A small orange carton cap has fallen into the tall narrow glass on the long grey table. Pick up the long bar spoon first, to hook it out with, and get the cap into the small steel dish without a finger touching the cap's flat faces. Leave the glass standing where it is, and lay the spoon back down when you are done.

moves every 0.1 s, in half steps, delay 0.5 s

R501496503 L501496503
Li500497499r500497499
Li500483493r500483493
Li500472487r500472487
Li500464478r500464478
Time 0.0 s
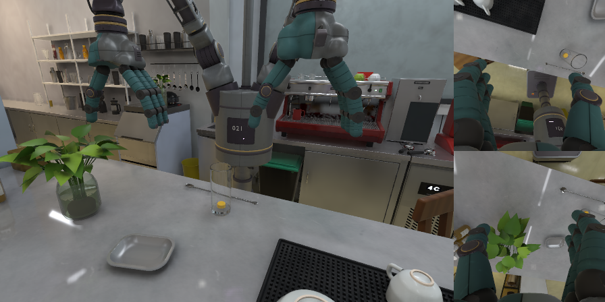C519 R420533426499600499598500482202t500381732i537616735m500616735r463616735e426387522 L547527390500600500402500518202t500620732i537383734m500383734r463383734e585389484

Li500474482r500474482
Li500481485r500481485
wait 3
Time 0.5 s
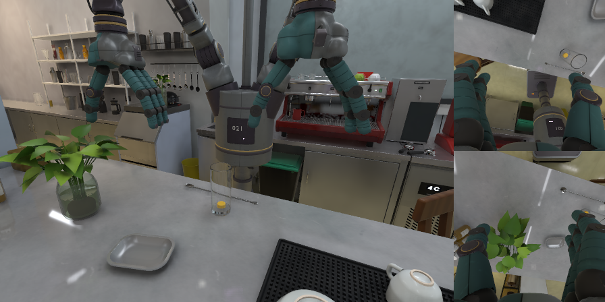C519 R420532426499600500598500482202t500381732i537616735m500616735r463616735e426387522 L547527390500600500402500518202t500620732i537361725m500383734r463361725e584389484

Ri500504499r500504499
Ri500517493r500517493
Ri500527487r500527487
Ri500531483r500531483
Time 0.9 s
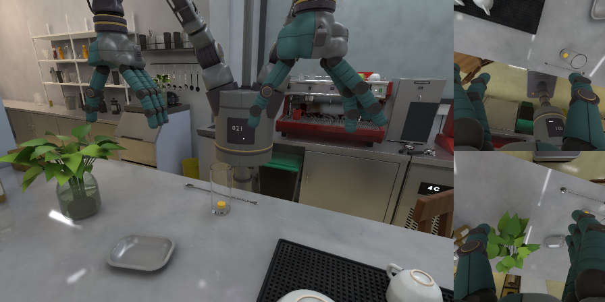C519 R420532426499600500598500482202t500381732i537616735m500616735r463616735e426387522 L547527390500600500402500518202t500620732i537337707m500383734r463337707e584389484

Ri500522486r500522486
Ri500520485r500520485
Ri500513489r500513489
hold
Rt500501500i500503497r500503497 Lm500501500
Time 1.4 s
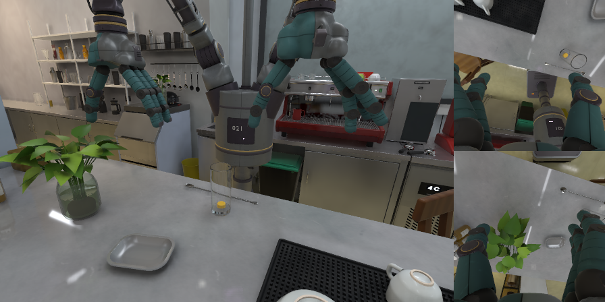C519 R420532426500600500598500482202t500381732i537638725m500616735r463638725e426387522 L547527390500600500402500518202t500619732i537336707m500383734r463336707e584389484

R501496506t500506500m500494500 L495500504500502500500t500494500m500506500
R499494509499500497500t500511500m500489500 L484502506498508499500t500488500m500512500
R496490517497500493500t500511500m500489500 L467506510498514499500t500489500m500512500
R493488522497500491500t500509499m500489499 L452510514497522498500t500491500m500511500
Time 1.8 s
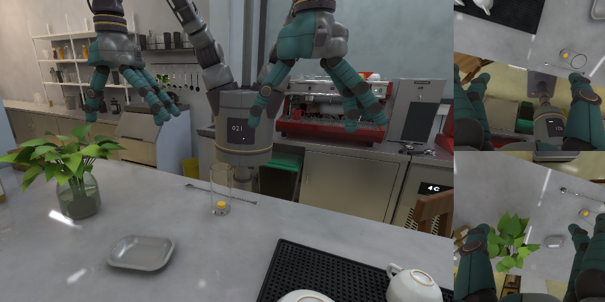C519 R420532426500600500598500482202t500380732i537662708m500616735r463662708e426387522 L547527390500600500402500518202t500619732i537336707m500383734r463336707e584389484

R491488525498500489500t500507499m500489499 L446512517497524498500t500493500m500511500
R489488524498500489500t500506500m500489500 L444512516497526498500t500494500m500511500
R493490522498500489500t500507500m500488500 L445510514497526498500t500494499m500511500
R494492520499500490500t500508500m500487500 L448510514499526497500t500493499m500511500
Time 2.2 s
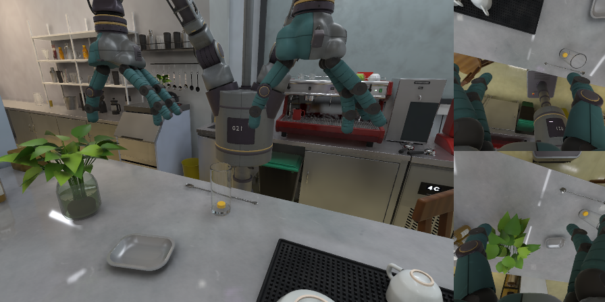C519 R420532426500600499598499482190t500389732i537664707m500607735r463664707e425386524 L545528391500600499402500522189t500610732i537336707m500393735r463336707e583389484

R494492520499502490500t500508500m500488500 L451510513498526499500t500492500m500511500
R494492520499502490500t500508500m500488500 L452510511498526499500t500491500m500511500
R496494521498500492500t500508499m500488500 L452510514498526499500t500491500m500512500
R497494519498500492500t500509499m500488500 L451510516500524500500t500491500m500512500
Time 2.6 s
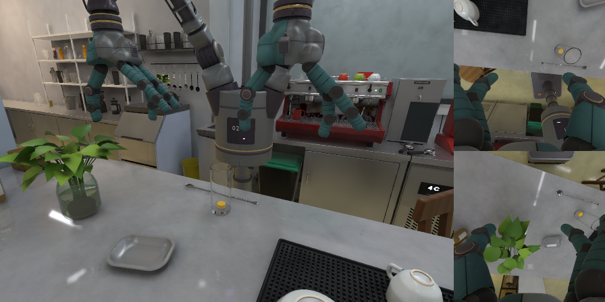C519 R418531430507600498598493482169t500397732i537664707m500595734r463664707e422385528 L535531393501600498407502536169t500603733i537336707m500405735r463336707e579390483

R495494518498500492500t500510500m500488500 L454510515500524500500t500491500m500512500
R495492518498500492500t500510500m500488500 L457512515498526499500t500491500m500512500
R495494518498500492500t500510500m500488500 L456512516498526499500t500490500m500512500e482518483
R495494518498500492500t500511500m500488500 L457512517500526500500t500490500m500512500
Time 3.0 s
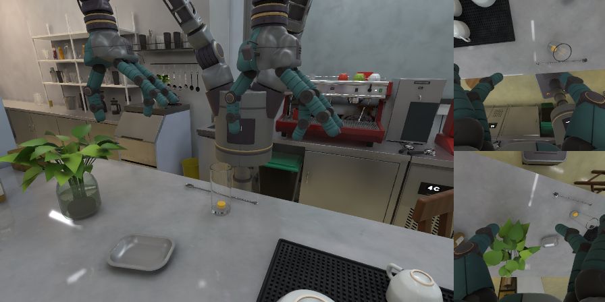C519 R417530435514599496597485482142t500407732i537664707m500577734r463664707e418385534 L523534395503600496417505556143t500593732i537336707m500421735r463336707e573391481

R495496518500500493500t500511500m500488500 L458512516500524500500t500489500m500512500
R498494518500500493500t500510500m500488492 L458514516500526500500t500490500m500512495
R498496518499500490500t500511500m500488485 L460514517500526500500t500490500m500512487
R495494518499500490500t500512500m500489479 L462514518501526498500t500489500m500511482
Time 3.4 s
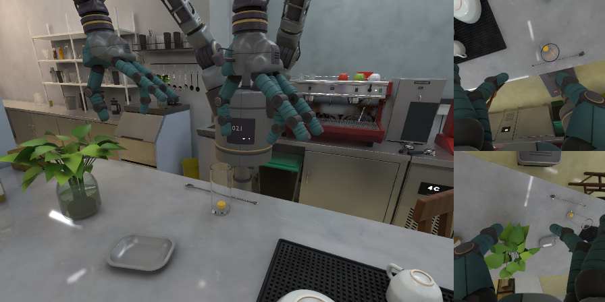C519 R415529438520598495596479483116t500419732i537664707m500562734r463664707e415384537 L513537398504600495429506570118t500582732i537336707m500436735r463336707e568393479

R494494520498500492500t500512500m500489484 L463516519501526498500t500489500m500511482
R496494517498500492500t500512500m500491492 L462520521500526500500t500488500m500511489
R497496519498500492500t500512494m500497497 L465520520500524500500t500488498m500510495
R498496518498500492500t500512487m500497499 L465520520500524500500t500488491m500509499
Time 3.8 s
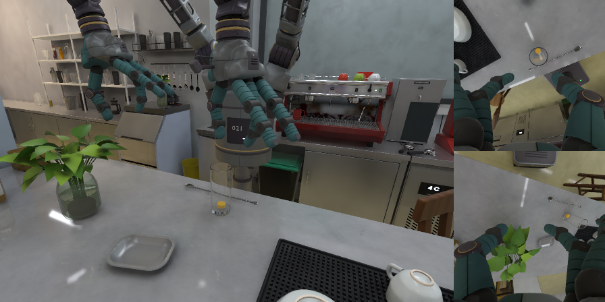C519 R414529441525597494595474483087t500431732i537664707m500546729r463664707e413385540 L504540401504600495444507582090t500571732i537336707m500452731r463336707e564396477

R495496518498502492500t500511483 L465520520500526500500t500488484
R495494518498500492500t500511481m500499500 L467522521500526500500t500489481m500505500
R494494520498500492500t500510488 L470524523501526498500t500489484m500506500
R496494521498500492500t500503501i500499501m500496499r500499501 L472526525501524498500t500491491
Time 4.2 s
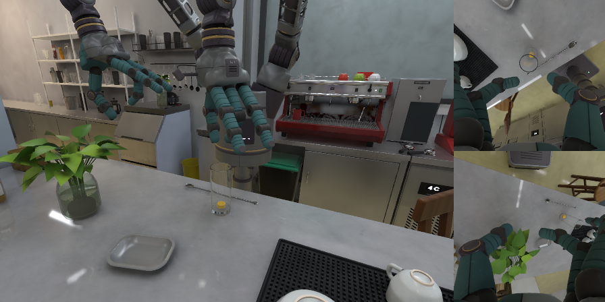C519 R413528444532595494593468483060t500445732i537664707m500532711r463664707e410385542 L495544404504600495460507592062t500558732i537336707m500467711r463336707e560399475

R496496521499500490500t500501506i500493506m500489496r500493506 L473528526502524501500t500493496
R497496519499500490500t500497501i500501500m500501500r500501500 L474530528502526501500t500495500
R494496520499500490500t500501496m500504502 L477532528502526501500t500496501
R493496522499500490500t500504495m500505502 L476534530502526501500t500495501e486530481
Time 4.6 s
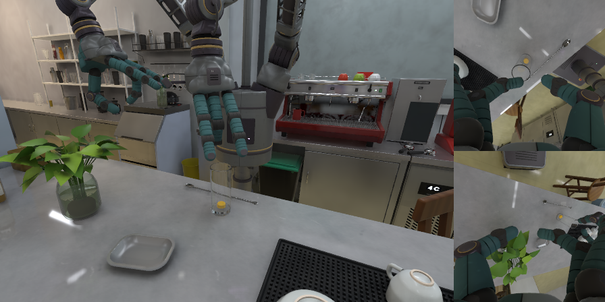C519 R412528447536593492591463483043t500460714i537664707m500531710r463664707e409386544 L489549407504600494476507597039t500542717i537336707m500475711r463336707e557401474

R492496523498500489500t500504497m500502501 L480538530503526499500t500494500
R493496524498500489500t500502499 L482540531502524501500t500494500
R492494526498500489500 L486544532502524501500t500499499m500501499
R493494529499500487500 L489548536503526502500t500498499i500503503m500504498r500503503
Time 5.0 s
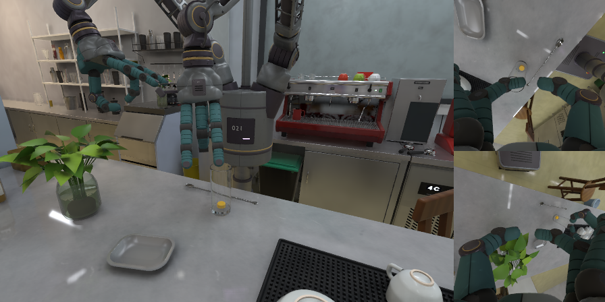C519 R410528451542590492589457484033t500463713i537660710m500525708r463660710e406387547 L482555412504600495494506600025t500533707i537336707m500479711r463336707e553404472

R493494529497500486500 L493552536503526502500t500498500i500499500m500499500r500499500
R489494531498500484500 L497558537503524502500t500498500i500501501m500502499r500501501
R488492533497500483500 L505562537503522502500i500499499m500498501r500499499
R487492537498500482500 L511564534505520503500
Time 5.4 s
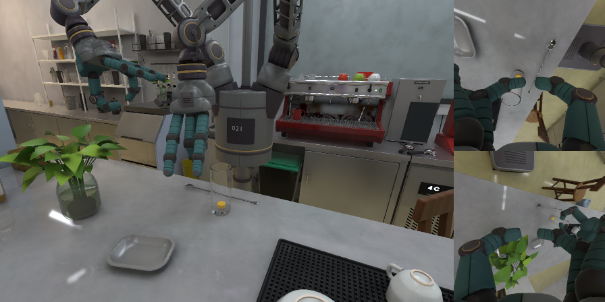C519 R408528456550586490585450485035t500466708i537664707m500530710r463664707e403388550 L477565419504600495515504599018t500526708i537336707m500480711r463336707e549410469

R491492535497500483500 L516556527504514505500e513540473
R493494529497500486500 L517542518504508505500t500499500e517536475
R498496518499500490500 L513522509502504504500e513522484
R501496510 Le504512493
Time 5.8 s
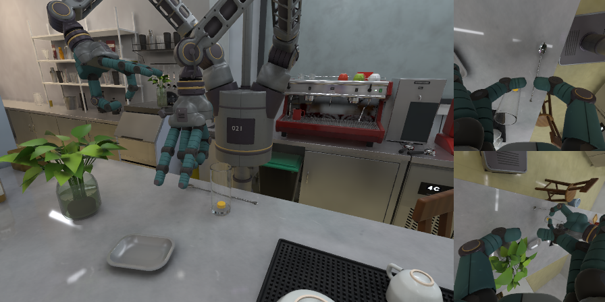C519 R406527461557582489580442486036t500466708i537664707m500530710r463664707e400390552 L475575425503600497532502595016t500524707i537336707m500481710r463336707e547414466

L503498502
hold
hold
hold
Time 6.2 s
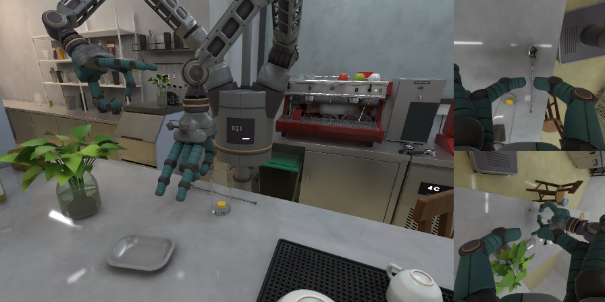C519 R404526467566574487573433487036t500466708i537664707m500530710r463664707e396393554 L477587430501600500542500591016t500524708i537336707m500480711r463336707e549420462

R503496502
R505494503 L505494503
hold
R505494503
hold
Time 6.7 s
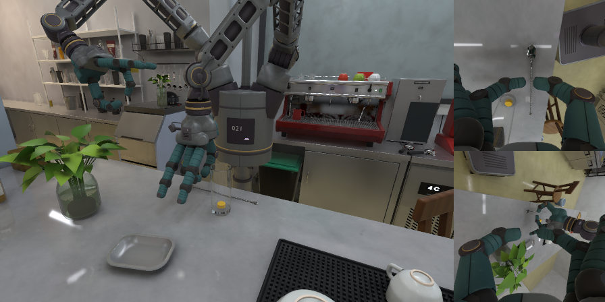C519 R403526468567573488572431487036t500466708i537664707m500530710r463664707e395394554 L478589431500600500543500590016t500523707i537336707m500480711r463336707e549421462

L502496501
hold
L501504503
L498516506
L496532509
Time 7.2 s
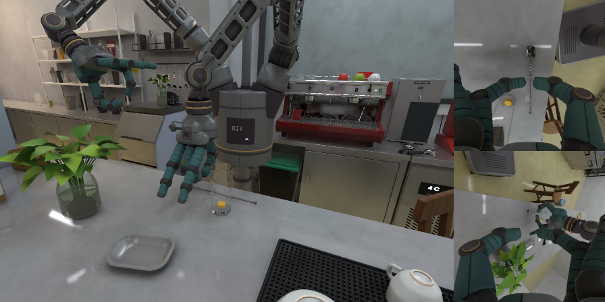C519 R404525469567573488572432487036t500466708i537664707m500530710r463664707e395394555 L478588431500600500543500590016t500523707i537336707m500480711r463336707e550421462

L495542511
L497540508
L499530504
L502520504
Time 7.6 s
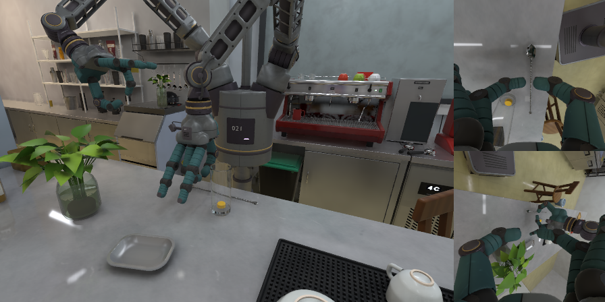C519 R404525469567573488572432487036t500466708i537664707m500530710r463664707e395394555 L478589431500600500543500590016t500523707i537336707m500480711r463336707e549422461

L502518504
L503514502
L502510501
L503508502t500500501m500499501
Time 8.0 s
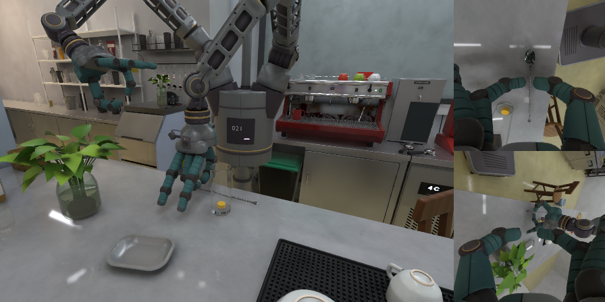C519 R404525469567573488572432487036t500466708i537664707m500530710r463664707e395394555 L476598432501600501543499591016t500523707i537336707m500480711r463336707e545427460

hold
Lm500498502
hold
Lt500499502m500500502
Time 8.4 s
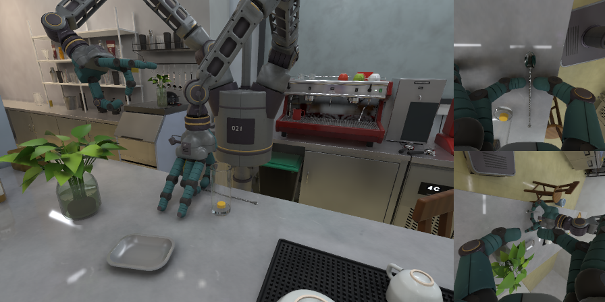C519 R404525469567573488572432487036t500466708i537664707m500530710r463664707e395394555 L476601432500600500543500590015t500523707i537336707m500480710r463336707e543429460

L503504502t500496501m500503501
L503500502
L503500502t500496501m500504501
Lt500496501m500504501
Lm500504500
Lt500496500m500505500
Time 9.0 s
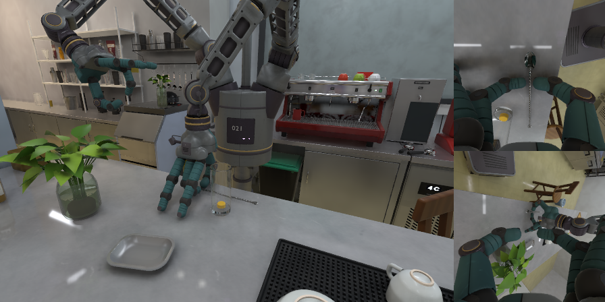C519 R404525469567573488572432487036t500466708i537664707m500530710r463664707e395394554 L476601432500600500543500590014t500522707i537336707m500481710r463336707e544429460

Lt500496500m500505500
Lt500496500m500504500
Lt500496500
Lt500499499m500502499
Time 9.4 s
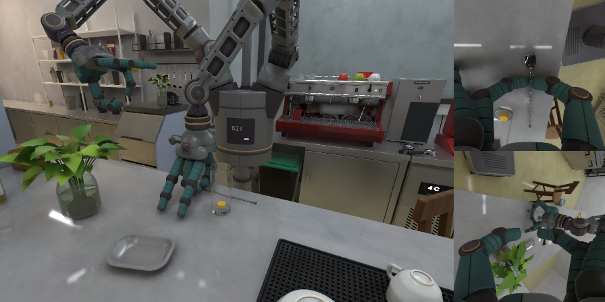C519 R404525469567573488572432487036t500466708i537664707m500530710r463664707e395394555 L476601432500600500543500590005t500518708i537336707m500485710r463336707e544428460

Li500504504m500504498r500504504
Lt500499499i500507506m500505498r500507506
L503496502i500507506r500507506
L502492504i500504503m500503499r500504503
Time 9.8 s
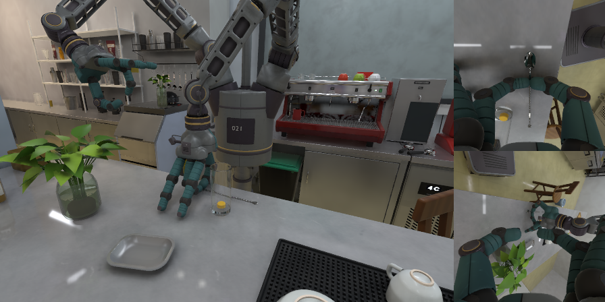C519 R404525469567573488572432487036t500466708i537664707m500530710r463664707e395394555 L476601432500600500543500590000t500514708i537336707m500489710r463336707e544428460

L504486505502500501500t500498499i500505504r500505504
R506496502 L503480502
R521498497499502502500 L501474498502496501500i500504503m500503498r500504503
R540500490 L495468497503492499500t500497499i500503502m500504498r500503502
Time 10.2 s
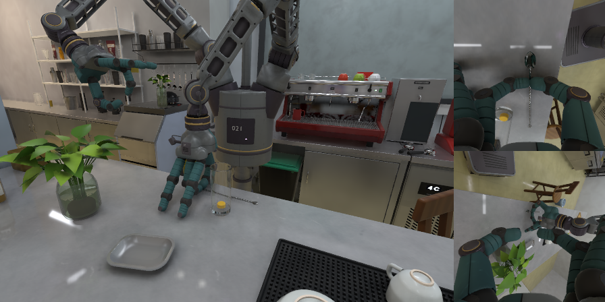C519 R404525469567573488572432487036t500466708i537664707m500530710r463664707e395394555 L476601432500600500543500590000t500515707i537341711m500491709r463341711e544428460

R569504479501502503500 L488458485503482499500i500504503m500505498r500503502
R589506467501502503500 L482452473503472499500t500496498i500503502m500506497r500503502
R596506460501504503500 L478454464502466501500t500496498i500504503m500507496r500503502
R587506462 L479458460502464501500t500495498r500504503
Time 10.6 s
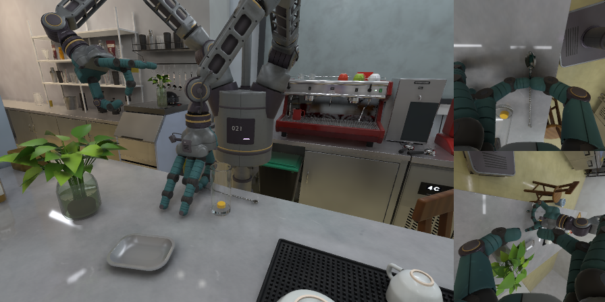C519 R405525468567573487572432487036t500466708i537664707m500530710r463664707e395393555 L476598432499600500542500591000t500515707i537346715m500491710r463346715e545426460

R576508461499502502500 L479464455502462501500i500503502m500508495r500504503e500514493
R569510461499502502500 L479468455503462502500t500495497i500503502m500509495e498518492
R562510460 L482474455502464504500t500494497i500504502m500510494r500503502e494520491
R560510460 L483474453501464503500e492516494
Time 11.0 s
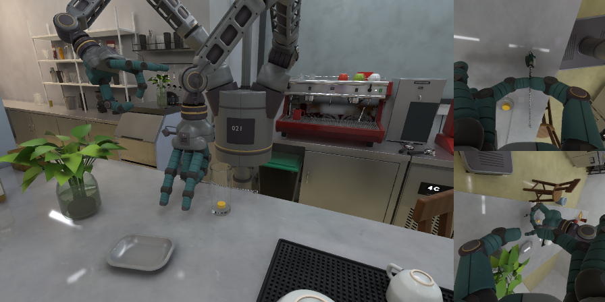C519 R420527462566574486572433485036t500466708i537664707m500530710r463664707e399391553 L473589427499600502525498597000t500514707i537350718m500491710r463350717e545424461

R553510460 L486474452501464503500t500493496i500503502m500511493r500504502e492516494
R548510460497502501500 L486476455501464503500e491516496
R546512459 L490480457501464503500i500503502m500513492r500503502
R544512459 L491480456501464503500t500492496i500504502m500514492r500503502
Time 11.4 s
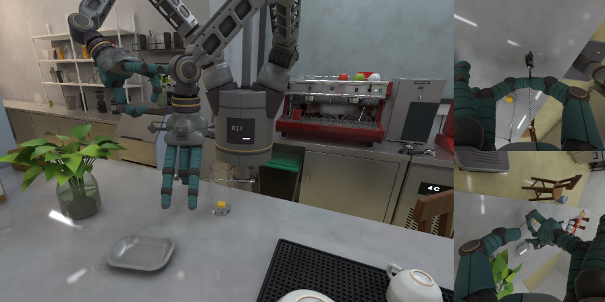C519 R435530454565575486573434483036t500466708i537664707m500530710r463664707e401391548 L468583418497600504498495600000t500514708i537354720m500491710r463354720e545426460

R541514460 L494478455499464504500
R538516460499500502500 L496478455499466504500t500492495i500503502m500515491r500504502
R538516458 L498480456502466504500t500491495i500503502m500516490r500504502
R535516458 L498480456502464504500
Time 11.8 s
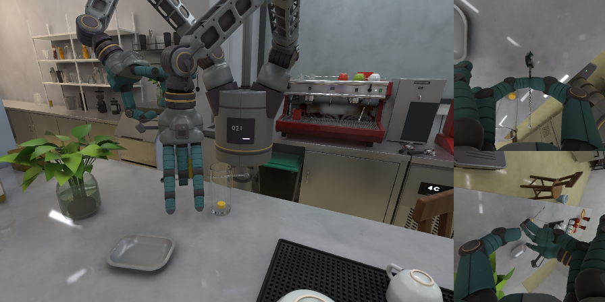C519 R444533446565575486573434483036t500466708i537664707m500530710r463664707e401392543 L465579409495600505475494597000t500514708i537357722m500491710r463357722e544427460

R533518457 L500482457502464504500t500490494i500504502m500517489r500503502
R530518458 L501480458501464503500
R528518458 L504480457501464503500i500504502m500518488r500504502
R526520460498500499500 L503478459502464504500
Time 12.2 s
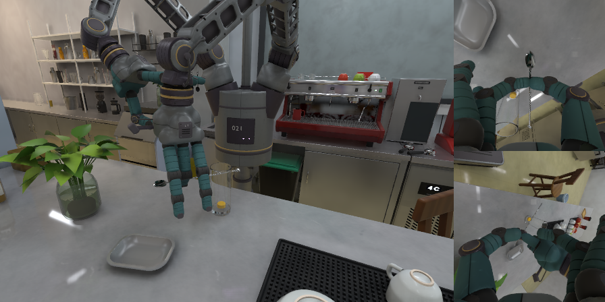C519 R453537436565575486573434484036t500466708i537664707m500530710r463664707e402397533 L463575399492599505448491585000t500513708i537361725m500491711r463362725e542431459

R525524459 L506478458502464504500t500489493i500504502m500519487r500504502
R526524457 L509478458502464504500
R525526459497500501500 L511478457504464505500t500488493i500504502m500521486r500504502
R525526462 L511476457504464505500
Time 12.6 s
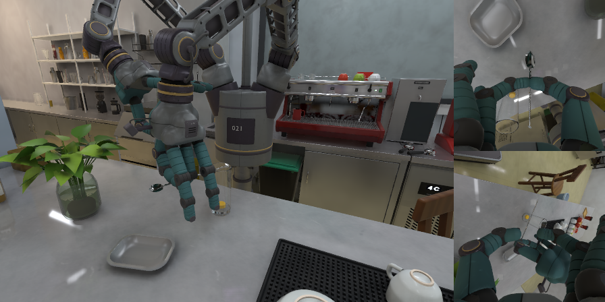C519 R458541428565575486573434484036t500466708i537664707m500530710r463664707e402401527 L463572390489599505430488570000t500513708i537365727m500491711r463365727e541433458

R526530464498498499500 L515472455504464505500t500487492i500504502m500522485r500504502
R524530468 L514470457504466505500
R520528477497498498500 L515472462502472504500i500504502m500522484r500504502
R516520487 L512480474501480503500
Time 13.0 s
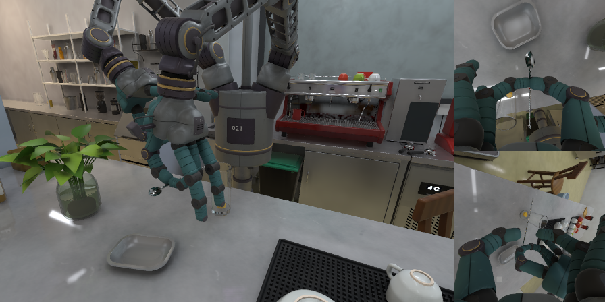C519 R463547418565574487573433484036t500466708i537664707m500530710r463664707e403410516 L464568380484599505413484546000t500513708i537369729m500491711r463369729e541436457

R511508498 L508486488499488502500
R506498502
hold
R502496501500500500500 L503496502
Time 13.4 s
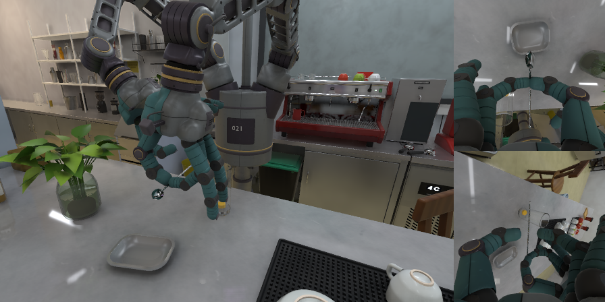C519 R468553412566574488572433485036t500466708i537664707m500530710r463664707e404416510 L466563372480598505405480525000t500513708i537372730m500491711r463373731e542438456

Re508508488
L504498501
R503496502
R502496504
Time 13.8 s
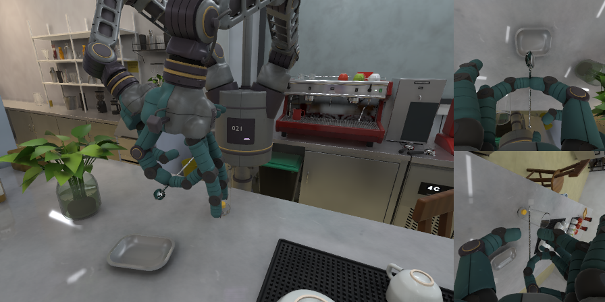C519 R469556411567573487572432487036t500466708i537664707m500530710r463664707e403419508 L467562369479598503404479518000t500513708i537375731m500491711r463375732e543438456

hold
L502494504
R501496503
L502496504
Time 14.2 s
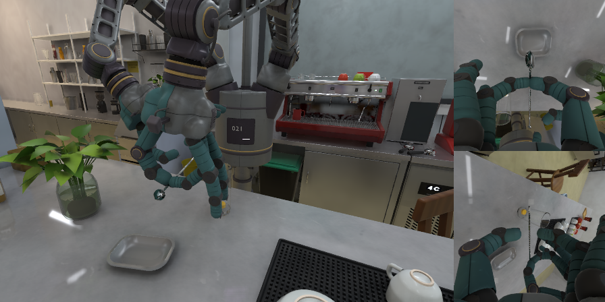C519 R469556410567573488572432487036t500466708i537664707m500530710r463664707e404419507 L467562369479598503404479518000t500513708i537375731m500491711r463375732e543439456

R502496504
hold
hold
R506496502501500506500 L503494502501500498500
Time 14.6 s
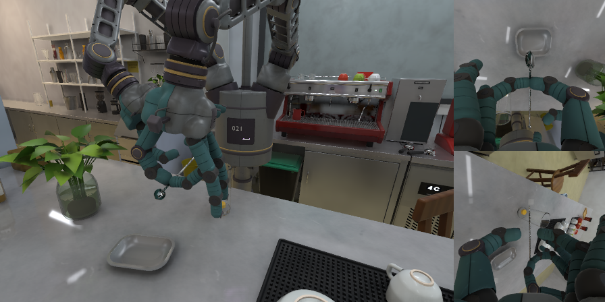C519 R469556411567573488572432487036t500466708i537664707m500530710r463664707e404419507 L467562369479598503404479518000t500513708i537375731m500491711r463375732e543438456

R509494501502500511500 L503492502500500493500
R516492498505500522500 L502492504498500489500
R518490498505500529500 L501492506497500486500
R521488497506500535500 L499490504497500483500
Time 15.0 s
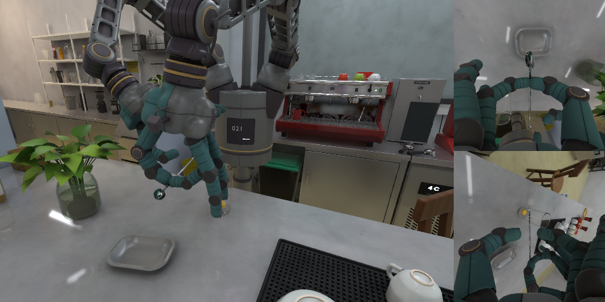C519 R469556411567573488572432487036t500466708i537664707m500530710r463664707e404419508 L467562369479598503404479518000t500513708i537375731m500491711r463375732e543438456

R518488498506500535500 L501490503495500482500
R516490498506500528500 L498490503495500485500
R509492497504500519500 L501494503498500489500i500501501m500523483r500501501
R506496499502498511500
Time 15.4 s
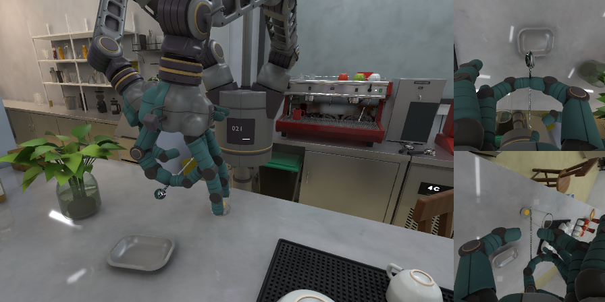C519 R471555410558581489580441485036t500466708i537664707m500530710r463664707e412412506 L467561369486599502403485518000t500513708i537375732m500491711r463375732e538439457

R504496501
hold
hold
hold
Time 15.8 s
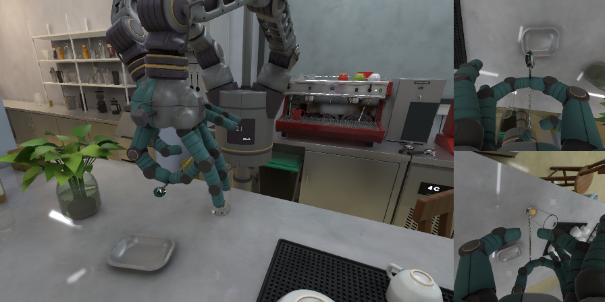C519 R472554410542590491589457483036t500466708i537664707m500530710r463664707e427403503 L467560369496600501402496518000t500513708i537375732m500491711r463375732e530441459

hold
hold
hold
hold
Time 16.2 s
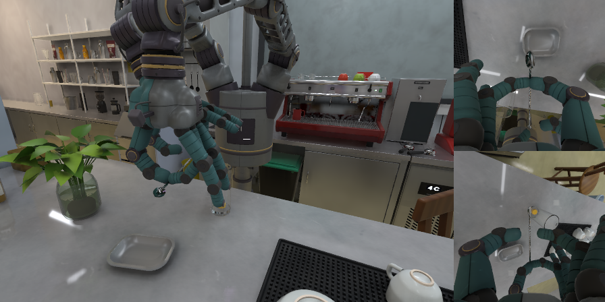C519 R473554409540591492590459483036t500466708i537664707m500530710r463664707e428402503 L467560369497600501402497518000t500513708i537375732m500491711r463376733e530442459

R507504500t500505500m500495500
R513512499502500501500
R517522499m500495500
R517524499t500503500m500495500
R513518502t500503500m500495500
R509510501t500503500m500495500
R504502501t500504500m500495500
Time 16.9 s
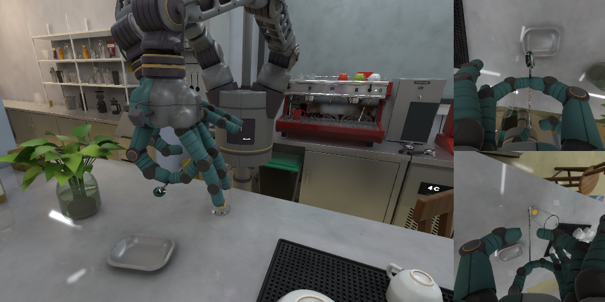C519 R474556409540591493590459483029t500469708i537664707m500527710r463664707e429403501 L467560369497600501402497518000t500513708i537376732m500491711r463376733e530442459

Rt500504500m500495500
Rt500505499m500495500
Rt500505499m500495500
Rt500505499m500495500
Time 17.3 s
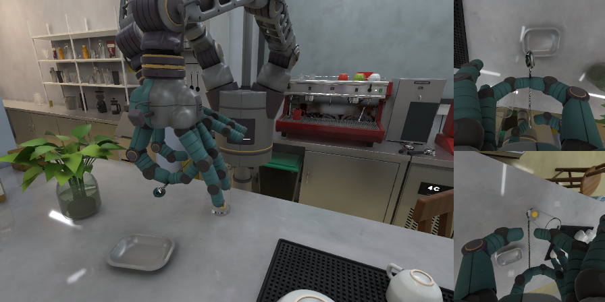C519 R476560409540592493590460483021t500472708i537664707m500522710r463664707e430406499 L467560369497600501402497518000t500513708i537376732m500491711r463376733e530442459

Rt500504500m500495500
Rt500504500m500495500
Rt500504500m500497500 Lt500488493
Rt500505500
